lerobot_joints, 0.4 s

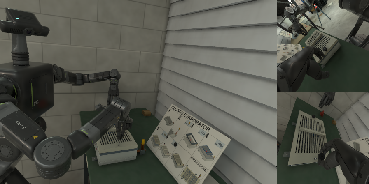R joints 65 25 -61 93 81 -73 -22, 459 3 153, 0 0 -100, 14 99 0, 21, tips 16 27 125, 23 62 125, 6 62 125, -10 43 56, -22 42 51. L joints 19 72 -6 99 110 -94 -70, 348 396 168, 0 0 -100, -6 100 0, 53, tips 15 -13 124, 24 -81 125, 7 -81 125, -10 -40 66, -21 -39 59. Torso joints 363. Base. Camera 506 -767 609, 3 96 -27, 99 0 10
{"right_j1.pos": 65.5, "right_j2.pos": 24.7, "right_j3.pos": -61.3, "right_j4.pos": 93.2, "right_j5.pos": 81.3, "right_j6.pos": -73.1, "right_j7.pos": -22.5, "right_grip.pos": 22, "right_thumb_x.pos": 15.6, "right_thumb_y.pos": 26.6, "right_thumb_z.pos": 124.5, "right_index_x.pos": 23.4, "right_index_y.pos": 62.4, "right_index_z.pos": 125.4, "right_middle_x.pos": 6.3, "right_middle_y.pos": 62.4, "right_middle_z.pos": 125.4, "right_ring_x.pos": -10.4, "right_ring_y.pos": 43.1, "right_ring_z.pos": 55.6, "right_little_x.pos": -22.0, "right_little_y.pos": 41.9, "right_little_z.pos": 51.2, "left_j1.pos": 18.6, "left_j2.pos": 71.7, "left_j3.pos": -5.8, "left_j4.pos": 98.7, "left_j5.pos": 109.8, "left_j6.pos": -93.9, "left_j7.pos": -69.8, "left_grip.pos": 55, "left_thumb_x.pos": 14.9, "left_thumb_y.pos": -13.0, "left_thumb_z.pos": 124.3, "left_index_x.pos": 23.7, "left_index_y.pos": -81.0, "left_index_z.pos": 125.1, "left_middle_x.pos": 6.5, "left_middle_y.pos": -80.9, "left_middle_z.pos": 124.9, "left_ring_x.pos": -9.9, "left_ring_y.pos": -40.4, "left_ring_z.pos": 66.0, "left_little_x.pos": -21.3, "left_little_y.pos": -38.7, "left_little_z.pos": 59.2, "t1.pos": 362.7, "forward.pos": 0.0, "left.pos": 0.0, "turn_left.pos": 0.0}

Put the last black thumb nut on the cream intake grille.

{"right_j1.pos": 65.2, "right_j2.pos": 24.7, "right_j3.pos": -61.4, "right_j4.pos": 93.0, "right_j5.pos": 81.2, "right_j6.pos": -72.9, "right_j7.pos": -22.7, "right_grip.pos": 6, "right_thumb_x.pos": 16.8, "right_thumb_y.pos": 41.8, "right_thumb_z.pos": 120.7, "right_index_x.pos": 22.7, "right_index_y.pos": 54.4, "right_index_z.pos": 123.6, "right_middle_x.pos": 6.0, "right_middle_y.pos": 54.5, "right_middle_z.pos": 122.4, "right_ring_x.pos": -10.2, "right_ring_y.pos": 42.5, "right_ring_z.pos": 55.6, "right_little_x.pos": -21.5, "right_little_y.pos": 41.4, "right_little_z.pos": 51.7, "left_j1.pos": 18.6, "left_j2.pos": 71.7, "left_j3.pos": -5.8, "left_j4.pos": 98.6, "left_j5.pos": 109.8, "left_j6.pos": -93.9, "left_j7.pos": -69.8, "left_grip.pos": 55, "left_thumb_x.pos": 14.5, "left_thumb_y.pos": -12.4, "left_thumb_z.pos": 124.5, "left_index_x.pos": 24.0, "left_index_y.pos": -81.9, "left_index_z.pos": 125.5, "left_middle_x.pos": 6.6, "left_middle_y.pos": -81.0, "left_middle_z.pos": 124.8, "left_ring_x.pos": -9.9, "left_ring_y.pos": -40.5, "left_ring_z.pos": 66.2, "left_little_x.pos": -21.0, "left_little_y.pos": -38.7, "left_little_z.pos": 59.2, "t1.pos": 362.7, "forward.pos": -0.1, "left.pos": 0.2, "turn_left.pos": 0.0}
